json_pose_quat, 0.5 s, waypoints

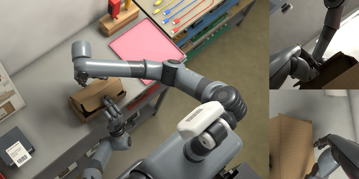R 541 -38 94, -47 -47 -75, 54 52 -66, 96, tips 17 -13 122, 29 101 125, 6 107 125, -13 40 66. L 437 -11 117, 95 -6 29, 29 -1 -96, 0, tips 17 -40 123, 24 -55 125, 6 -55 124, -14 -43 56. Camera 49 386 1544, 22 -33 -92, -66 -74 11
{"right": {"position": [0.541, -0.038, 0.094], "rotation": [0.131, -0.364, -0.861, 0.330], "gripper": 0.096, "thumb": [0.017, -0.013, 0.122], "index": [0.029, 0.101, 0.125], "middle": [0.006, 0.107, 0.125], "ring": [-0.013, 0.040, 0.066]}, "left": {"position": [0.437, -0.011, 0.117], "rotation": [0.554, -0.406, 0.434, -0.583], "gripper": 0.000, "thumb": [0.017, -0.040, 0.123], "index": [0.024, -0.055, 0.125], "middle": [0.006, -0.055, 0.124], "ring": [-0.014, -0.043, 0.056]}}

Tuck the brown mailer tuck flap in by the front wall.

{"right": {"position": [0.538, -0.041, 0.090], "rotation": [0.126, -0.368, -0.869, 0.305], "gripper": 0.085, "thumb": [0.017, -0.012, 0.121], "index": [0.027, 0.090, 0.127], "middle": [0.006, 0.106, 0.124]}, "left": {"position": [0.434, -0.012, 0.105], "rotation": [0.491, -0.470, 0.513, -0.524], "gripper": 0.001, "thumb": [0.017, -0.038, 0.123], "index": [0.024, -0.056, 0.125], "middle": [0.006, -0.057, 0.124]}}
